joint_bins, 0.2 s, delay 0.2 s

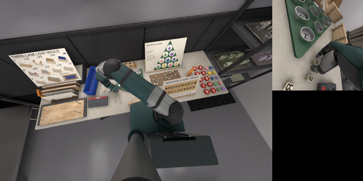R joints -53 71 77 60 160, 347 380 22, -9 22 -97, -35 -92 -18, 20, tips 15 22 124, 15 72 126, 7 43 72. Torso joints 827. Base. Head -3 68. Camera -3 171 893, 37 -2 -93, -5 -100 0

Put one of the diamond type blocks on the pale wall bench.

132 108 153 124 134 53 128 128 128 128 128 128 128 128 128 128 128 128 128 128 128
